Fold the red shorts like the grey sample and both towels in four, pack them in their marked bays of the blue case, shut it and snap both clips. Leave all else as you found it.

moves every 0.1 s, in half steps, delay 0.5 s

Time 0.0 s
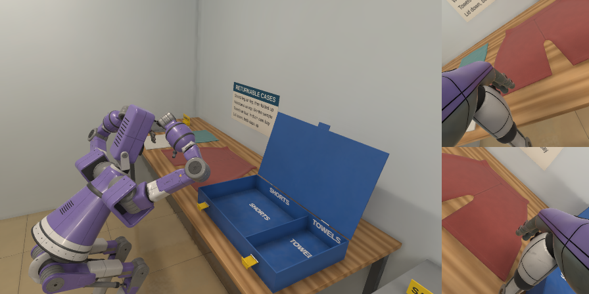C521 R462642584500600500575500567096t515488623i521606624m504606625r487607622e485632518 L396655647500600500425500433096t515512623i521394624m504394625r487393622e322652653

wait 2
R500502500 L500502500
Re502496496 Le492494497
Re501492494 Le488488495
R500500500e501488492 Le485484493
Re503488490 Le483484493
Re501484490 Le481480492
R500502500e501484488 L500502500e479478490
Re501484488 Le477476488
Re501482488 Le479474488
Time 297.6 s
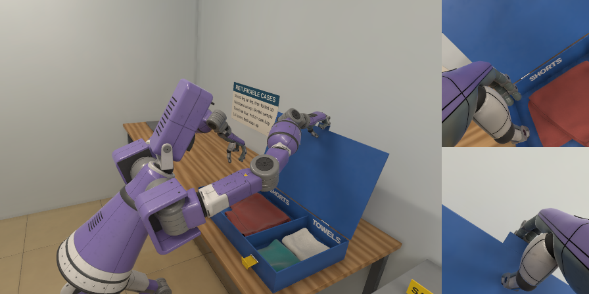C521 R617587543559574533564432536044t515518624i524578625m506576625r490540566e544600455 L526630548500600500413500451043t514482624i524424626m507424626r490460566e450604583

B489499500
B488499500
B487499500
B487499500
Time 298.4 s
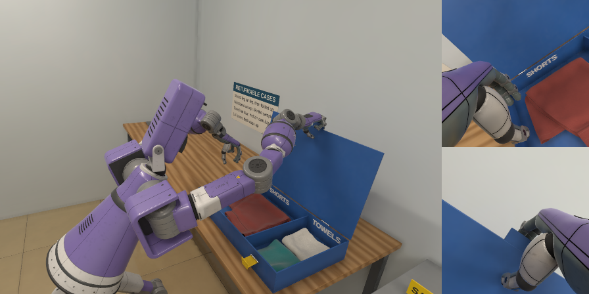C521 R610587539559574533564432536043t515518624i524576626m506576625r490540566e538600451 L520630543500600500413500451043t514482624i524424626m507424626r490460566e444604579

B483499500
B484499500
Ri499498500 B483498500
B483498500
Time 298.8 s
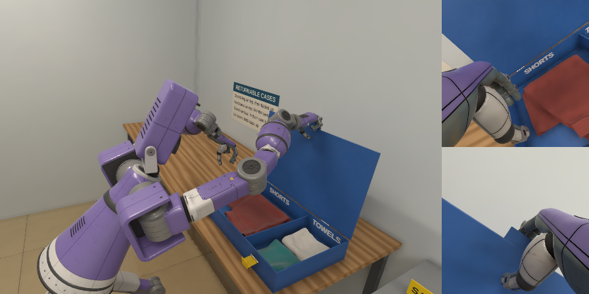C521 R605587535559573533564432536044t515518624i524577626m506576625r490540566e533599448 L515630540500600500413500451043t514482624i524424626m507424626r490460566e439604575

B483498500
Ri500500501 B483498500
Ri500502500 B483498500
Ri500502500 B483499500
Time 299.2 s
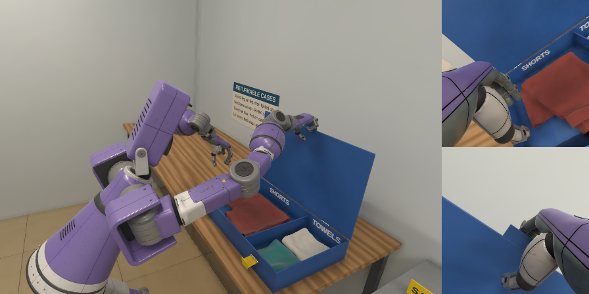C521 R599587531559573533564432536043t515518624i524575625m506576625r490540566e527599444 L509630536500600500413500451043t514482624i524424626m507424626r490460566e433604571

B483499500
B484498500
B485498500
B485499500
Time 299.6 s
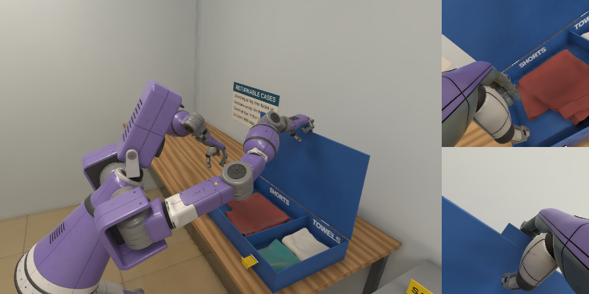C521 R594587527559574533564432536043t515518624i523574625m506576625r490540566e521600439 L503630531500600500413500451043t514482624i524424626m507424626r490460566e427604567

B486499500
B487499500
B488499500
B488499500
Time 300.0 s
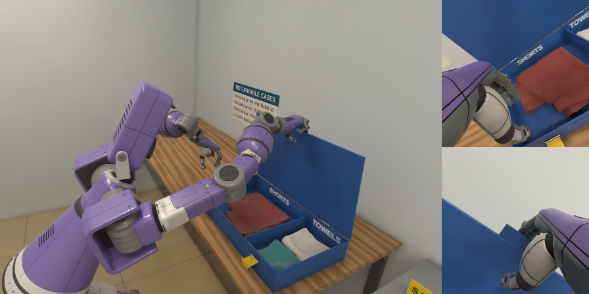C521 R588587523559573533564432536043t515518624i523576625m506576625r490540566e515600435 L497630527500600500413500451043t514482624i524424626m507424626r490460566e421604563

B489499500
B491499500
B492499500
B493499500
